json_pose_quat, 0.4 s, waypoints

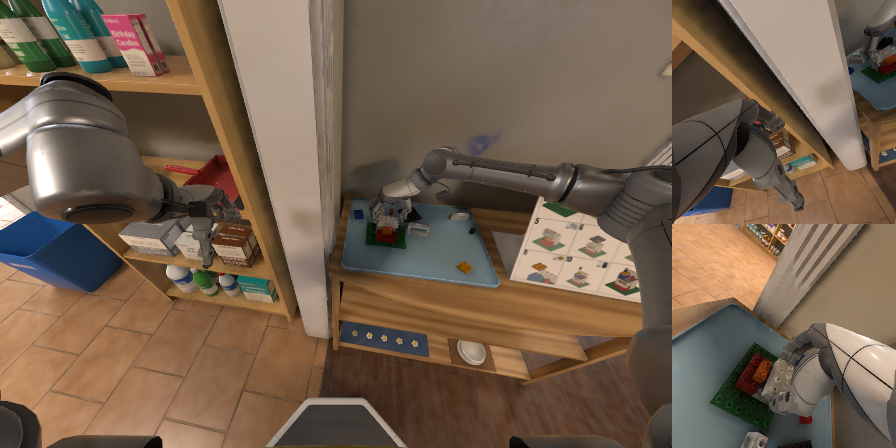R 652 -168 63, 0 0 -100, 15 99 0, 57, tips 13 14 134, 26 87 135, 7 87 135, -11 47 60. L 432 225 230, 0 0 -100, -100 0 0, 104, tips 9 10 133, 25 -112 135, 6 -113 135, -11 -113 131. Base. Camera 137 0 563, 70 0 -71, 0 -100 0
{"right": {"position": [0.652, -0.168, 0.063], "rotation": [0.000, 0.078, 0.997, 0.000], "gripper": 0.057, "thumb": [0.013, 0.014, 0.134], "index": [0.026, 0.087, 0.135], "middle": [0.007, 0.087, 0.135], "ring": [-0.011, 0.047, 0.060]}, "left": {"position": [0.432, 0.225, 0.230], "rotation": [0.001, 0.707, -0.707, -0.001], "gripper": 0.104, "thumb": [0.009, 0.010, 0.133], "index": [0.025, -0.112, 0.135], "middle": [0.006, -0.113, 0.135], "ring": [-0.011, -0.113, 0.131]}, "base": [0.000, 0.000, 0.000]}

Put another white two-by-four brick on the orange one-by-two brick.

{"right": {"position": [0.648, -0.165, 0.061], "rotation": [0.004, 0.078, 0.997, 0.000], "gripper": 0.042, "thumb": [0.015, 0.059, 0.121], "index": [0.024, 0.063, 0.130], "middle": [0.006, 0.064, 0.129]}, "left": {"rotation": [0.000, 0.707, -0.707, 0.000]}}
